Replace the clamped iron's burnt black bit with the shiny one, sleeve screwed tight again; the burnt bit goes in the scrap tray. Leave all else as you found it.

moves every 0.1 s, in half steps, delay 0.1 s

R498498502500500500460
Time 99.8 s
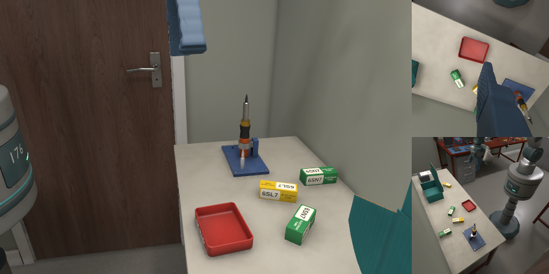C524 R488519376500600500475500597090e407406381

R507502518500512500460
R520512543500528500460
R537524577500550500460
R553532603498568500500
R560536616498580498500
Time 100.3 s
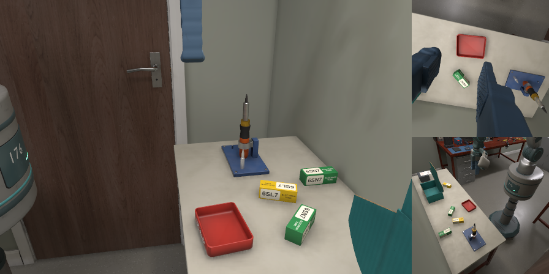C524 R494523386499600500500500600050e411409384

R564538619500584498500
R562538617500586498500
R562540615500586498500
R561540612501584496500
R559538610501584496500
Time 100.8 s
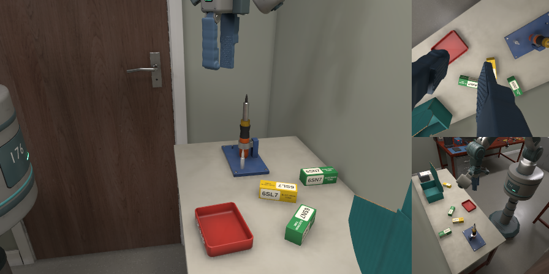C524 R511533416499600499569502572041e429421397

R556536607501584496500
R554538607501582496500
R553538603503580496500
R550536598502578498500
R543538588500576498500
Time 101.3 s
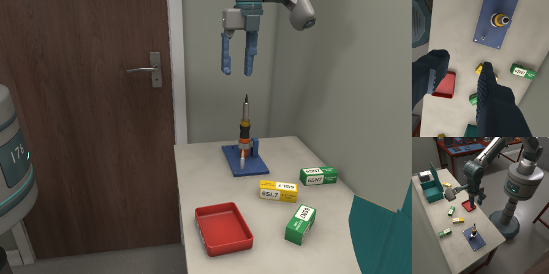C524 R526544443499600500600501507041e442441412

R535546577500572498500
R522560553500568498500
R511574527500566498500
R501580504500560498500
R495580493500554498500
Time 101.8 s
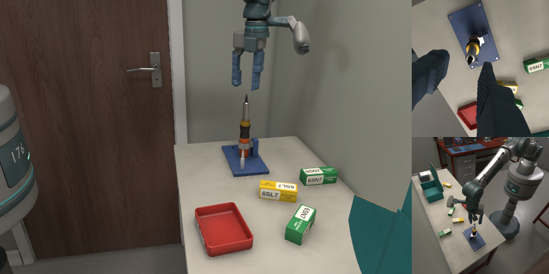C524 R533559458499600499585500447041e450463422

R494574491502546498500
R491566492502540498500
R495544495500528498500
R496518497
hold
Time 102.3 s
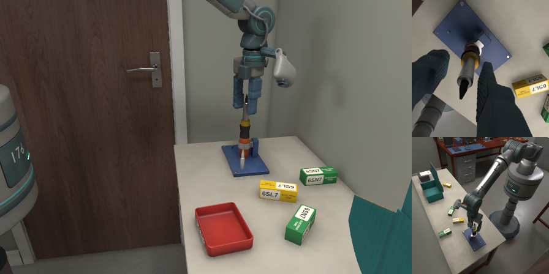C524 R532576457500600500562500421041e453470423

R496496497
R496496497500500500500
R496506497
R497520495
R495532495
R495534495
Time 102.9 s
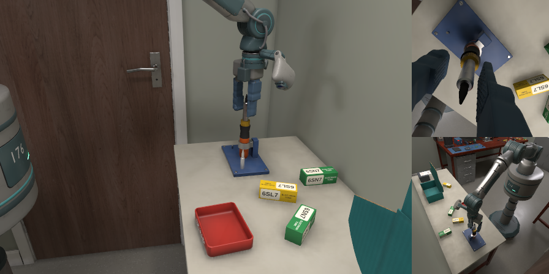C524 R532578457500600500562500421041e453472423

R494528499
R494522501
R494512501
hold
hold
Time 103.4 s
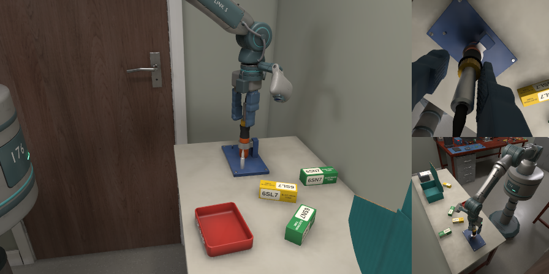C524 R531585457500600500562500421041e454476424

hold
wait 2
R496494497
R495494497
hold
hold
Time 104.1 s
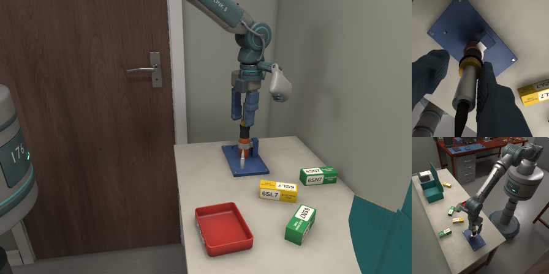C524 R531585457500600500562500421041e454475424

hold
R498498500500496500460
R500498500500486500500
R502498502502458500500
R503498505502430500500
R502498509500406500500
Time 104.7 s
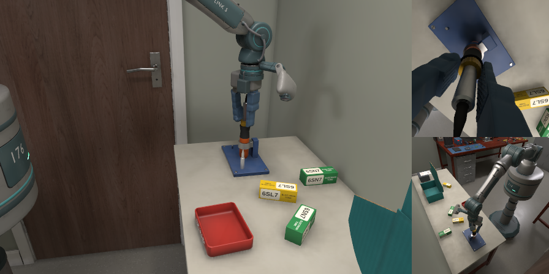C524 R531585457500600500576500435027e454476424

R502498513500388500500
R499498514502380500500
R495498513502380500500
R491498513502382502500
R487498512502380502500
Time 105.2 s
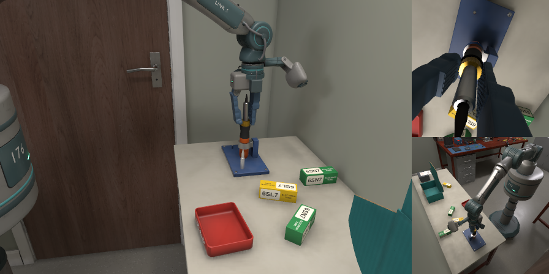C524 R532585460501600499596500529027e454479425

R485498511502380502500
R482498509500380502500
R481498504500382502500
R479498502499382504500
R478498498499382504500
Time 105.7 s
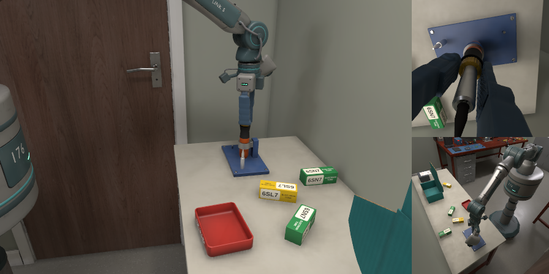C524 R530585463501600500520499598027e453477426

R479498494498380502500
R480498490498380502500
R480498486498382502500
R483496484498382502500
R486496481496382501500
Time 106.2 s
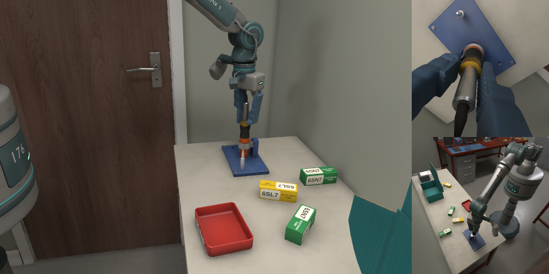C524 R527585463501600501423500564027e452472426

R490496480496382501500
R492496478496382499500
R496496479498380500500
R500496480498380500500
R504496482498382500500
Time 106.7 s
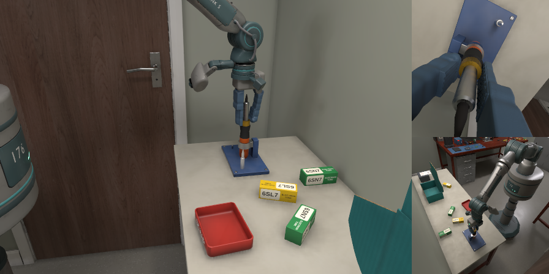C524 R526585459500600501407500463027e452470425

R507496483498382500500
R509496486498382498500
R510496490498384498500
R512496492500396498500
R509496496500414498500
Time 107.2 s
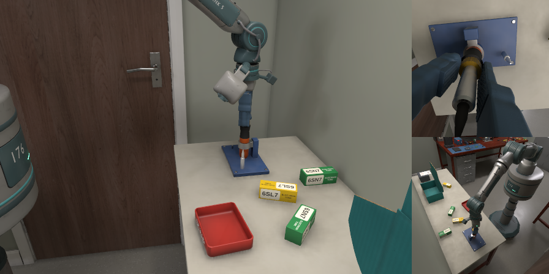C524 R528585457499600500486500401027e453472423

R505496497500448498500
hold
hold
hold
R499496496500508500510
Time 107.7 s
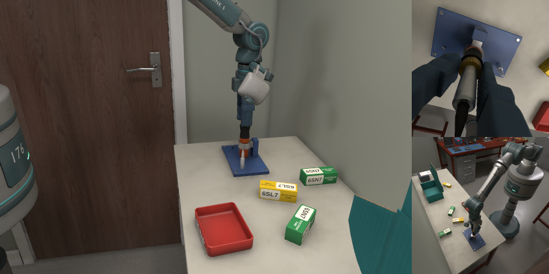C524 R529585457500600500518500402027e453473423

R497496495500522500500
R493496493500550500500
R487496493500578500500
R484492499500600500500
R483486505500612498500
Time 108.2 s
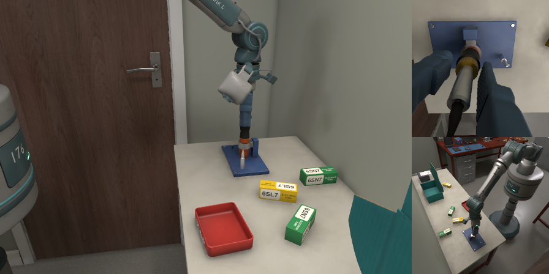C524 R528584456500600500476500403037e453471423

R484482507500618500500
R486480509500618500500
R489482512500618500500
R491482514500618500500
R500486512502620500500
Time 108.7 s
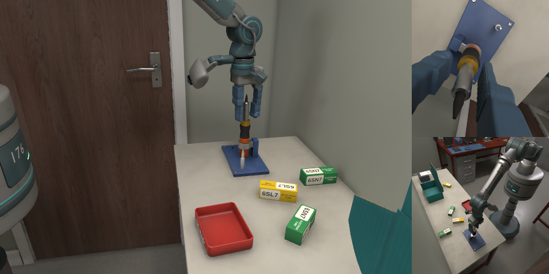C524 R525581459500600499404500473037e451467424

R508492512502620500500
R511498508500618500500
R507500507500618500500
R505498507500618498500
R505496505500618498500
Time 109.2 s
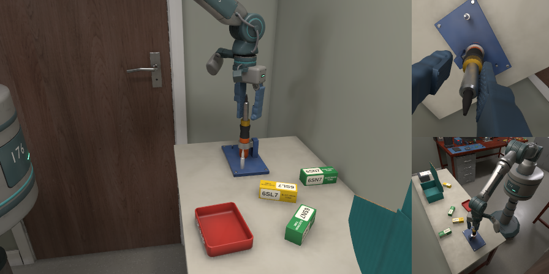C524 R527580462499600499430500571037e451470426

R508496502500618498500
R510498500500618498500
R511498496500618498500
R509496496500618498500
R507496493500618498500
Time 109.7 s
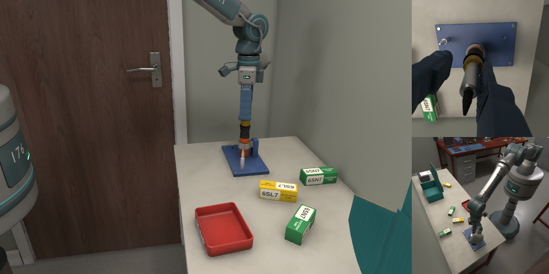C524 R530580462499600499528501596037e452473426

R506496491500618498500
R504498489500618498500
R502498488500618498500
R500498488500618500500
R499496485500618500500
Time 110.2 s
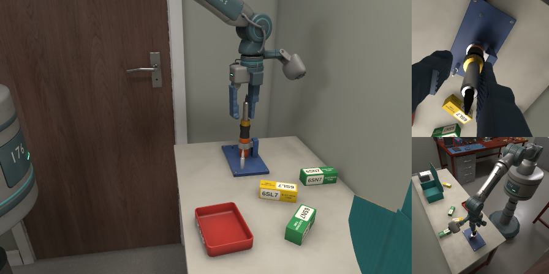C524 R532580460500600500598500522037e453474425

R497496485500618500500
R495496487498616498500
R491496492498606500500
R489496496500586500500
R490498498500552500500
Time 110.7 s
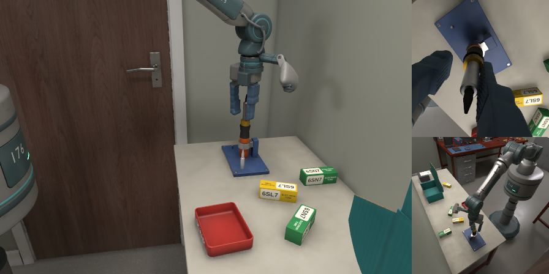C524 R531580458500600500571500430037e453472424

hold
R496498497
hold
R498496498500498500463
R498498500500494500500
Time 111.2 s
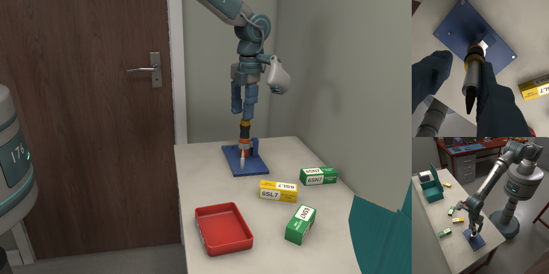C524 R530580458500600500560500420037e452471424

R498498500500484500500
R500498500500458500500
R500496502500430500500
R501496504500406500500
R501496506500390500500
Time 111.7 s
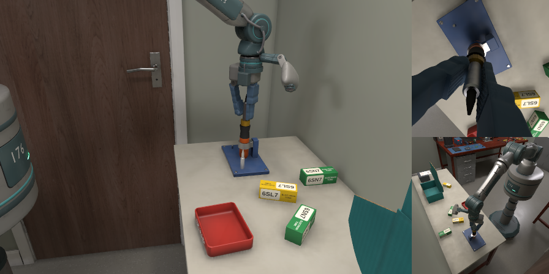C524 R531580459499600500585500447016e453472424

R499496506500382500500
R496496507500380500500
R494496507500380500500
R493496507502380500500
R491496504502380500500
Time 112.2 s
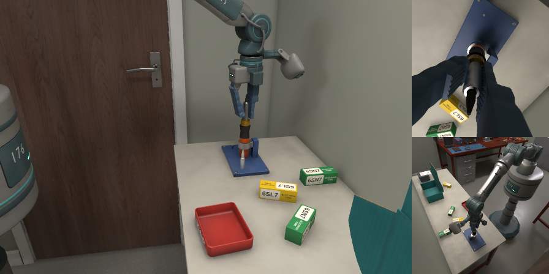C524 R531580461500600500588500548016e453474425

R489496504500380500500
R487496502500380502500
R486496499500380502500
R486496497500380502500
R485496495500380502500
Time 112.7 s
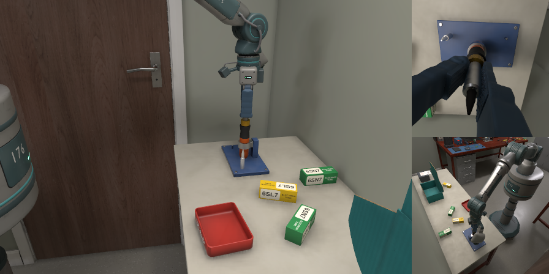C524 R529580462501600500500500600016e452472426

R487496493500380502500
R487496491500380502500
R488496489500380502500
R490496488498380502500
R493496486498382502500
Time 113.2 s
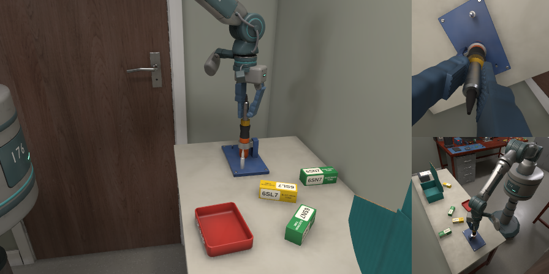C524 R527580461501600501411500546016e451469425

R495496487498382502500
R497496485498380502500
R499496485498380502500
R500496488498380500500
R502496488498380500500
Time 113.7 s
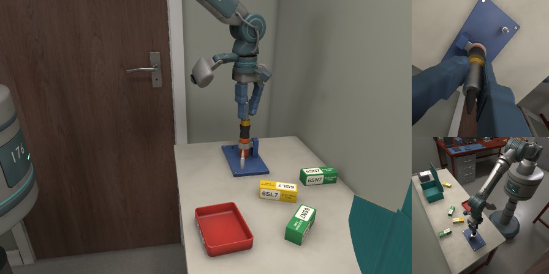C524 R527580459500600501417501444016e451468424

R504496491498380500500
R506496491498384500500
R506496493498396500500
R505496495498414500500
R503496496498448498500
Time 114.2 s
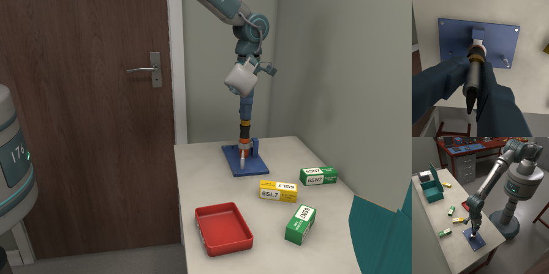C524 R529580458499600501502501400016e452470423

hold
hold
hold
R497496495498508500510
R497496493498522500500
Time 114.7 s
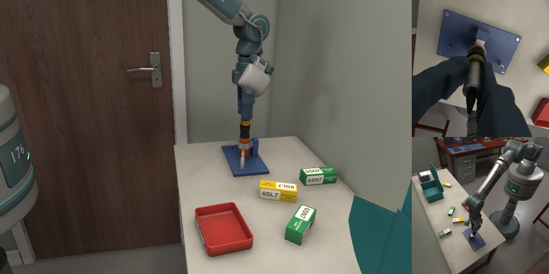C524 R529580458500600501517501402016e452470423

R493496493498550498500
R491496494500578498500
R488496500500600500500
R487498502500612500500
R487498505500618500500
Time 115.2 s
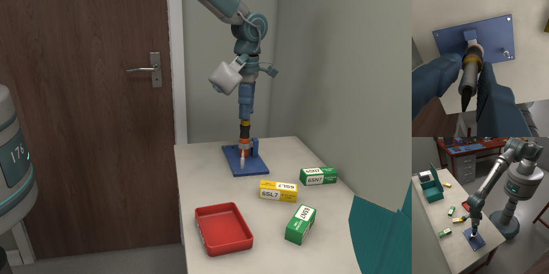C524 R528579457500600500457500410026e452468423

R489496506500618500500
R492496509500618500500
R494498509500618500500
R496498509500618500500
R498498510502618500500
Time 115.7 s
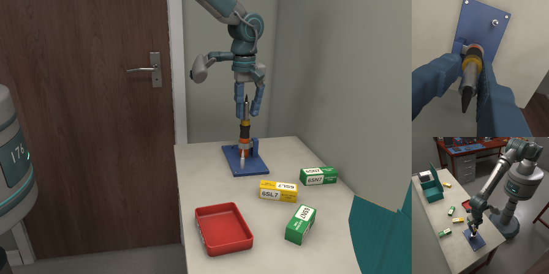C524 R526580460500600499400500494026e451467425

R502498509502618498500
R505498507500620498500
R505496505500620500500
R507496506500618500500
R508496502500618498500
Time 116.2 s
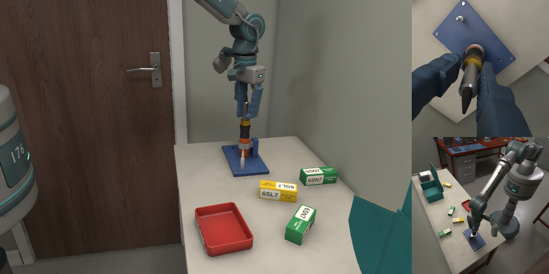C524 R527580462499600499447500584026e451470426

R508498500500618498500
R509496498500618498500
R509496496500618498500
R509496494500618498500
R508498489500618498500
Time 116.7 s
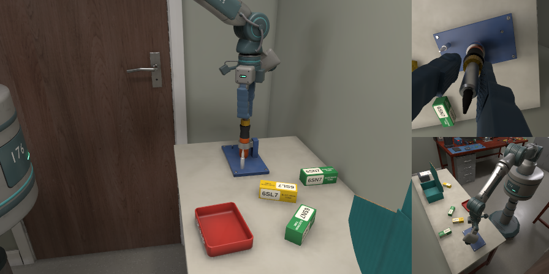C524 R530579462500600500548501588026e452474426

R504498489500618498500
R502498488500618498500
R500496488500618498500
R499496485500618500500
R497496487500618500500
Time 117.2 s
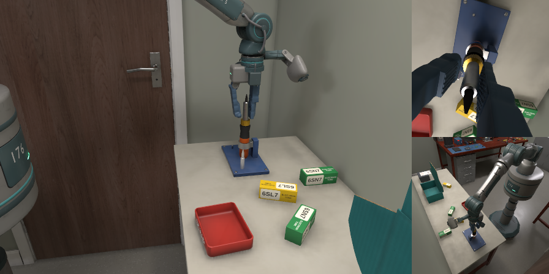C524 R532580460500600500600500501026e453474425

R493498486500616500500
R489496492498604500500
R489496494498586500500
R492496498500552500500
hold
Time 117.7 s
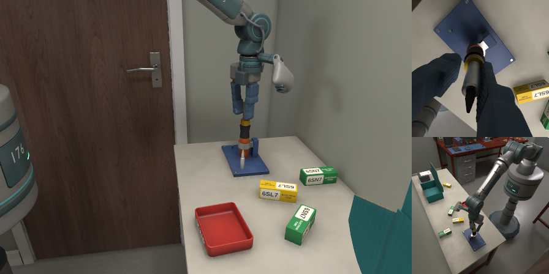C524 R530580458500600500563500422026e452471424

hold
hold
R498498500500494500474
R498498500500484500500
R500498500500458500500
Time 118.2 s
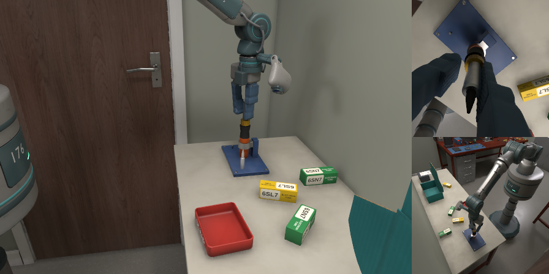C524 R530580458500600500562500422025e452471424

R500498502500430500500
R501498504500404500500
R501498506500390500500
R499498506500382500500
R497498505500380500500
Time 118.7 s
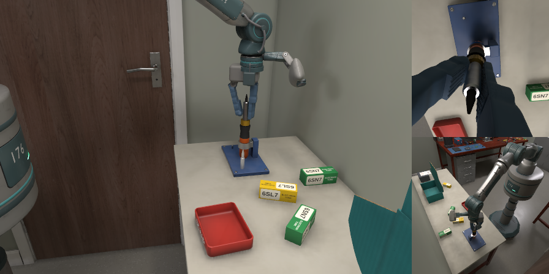C524 R531580459499600500599501485016e453473424

R495498505500380500500
R493498505500380500500
R491498504502380500500
R489498504502380500500
R487498502500380500500
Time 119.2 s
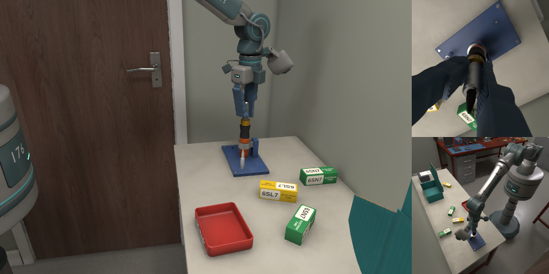C524 R530580461500600500560500580016e452473425

R488498500500380502500
R486498497500380502500
R487498495500380502500
R487498493500380502500
R487498491500380502500
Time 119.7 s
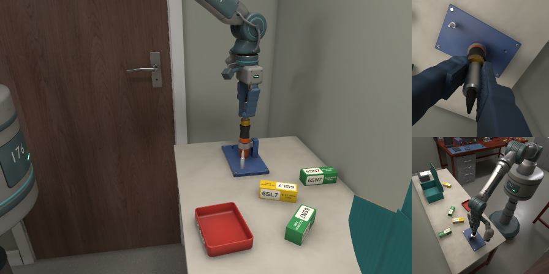C524 R528580462501600500457500590016e451471426

R490498490500382502500
R492498488500382502500
R493498486498380502500
R495498487498380502500
R497496487498380502500
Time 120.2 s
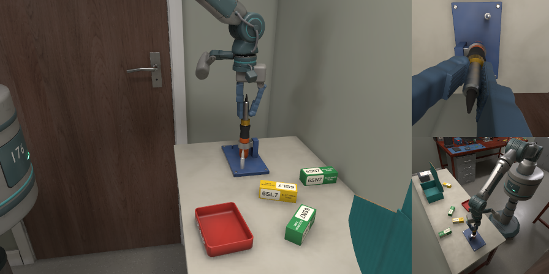C524 R527580460501600501400501505016e451468425

R498496487498380502500
R500496488498380502500
R502496488498382500500
R504496491498382500500
R506496493498382500500
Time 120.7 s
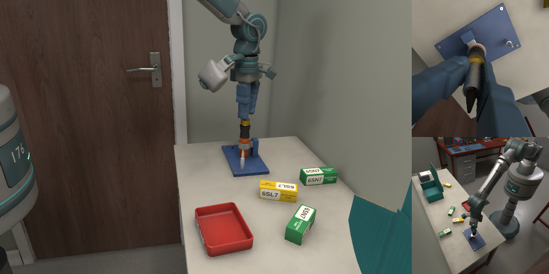C524 R528579458500600501448501415016e451468424

R505496495498394500500
R503498496498414500500
R501498496498448500500
hold
hold
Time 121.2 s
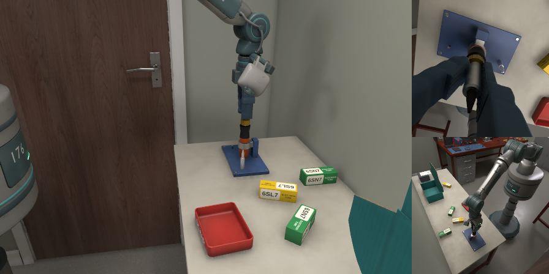C524 R529579458500600501518501402016e452470423

hold
R497498495498510500510
R497498495498522500500
R493496493498550500500
R491496494500578498500
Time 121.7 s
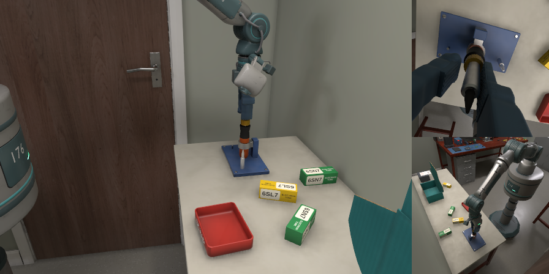C524 R529580457500600500507500400026e452470423

R488496498500600498500
R487496502500612500500
R489498506500618500500
R491496506500618500500
R492496509500618500500
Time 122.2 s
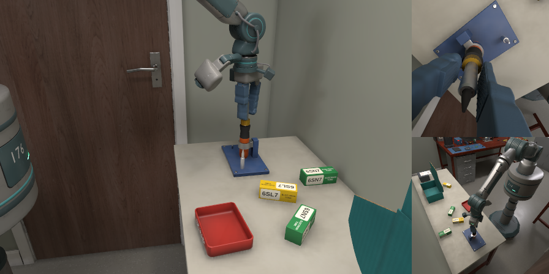C524 R527580458500600500423500436026e451467424

R494496509500618500500
R496498509500618500500
R498498510502618500500
R500498508502620498500
R503498507500620498500
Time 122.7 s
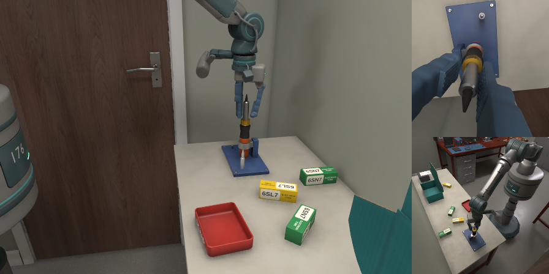C524 R526579461500600500407500535026e451468425

R507496507500618500500
R509496506500618500500
R510496502500618498500
R508498500500618498500
R509496498500618498500
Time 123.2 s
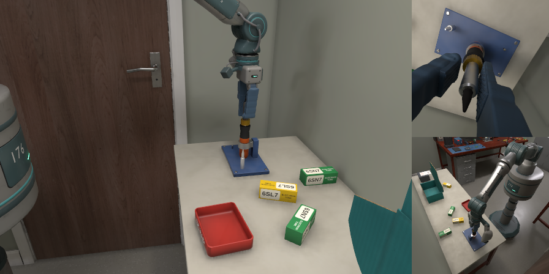C524 R529579463500600499486501599026e451472426

R509498494500618498500
R508496491500618498500
R506498491500618498500
R504496491500618498500
R502498488500618498500
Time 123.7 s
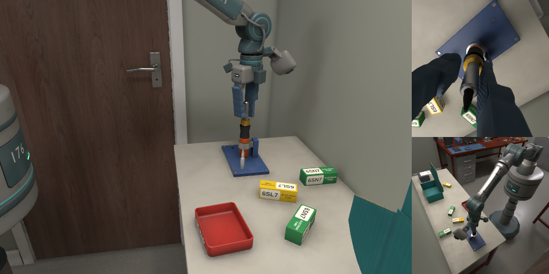C524 R531579462500600500580500560026e453474425

R501496486500618498500
R499498485500620500500
R497496487500620500500
R494498489498616500500
R489496492498604500500
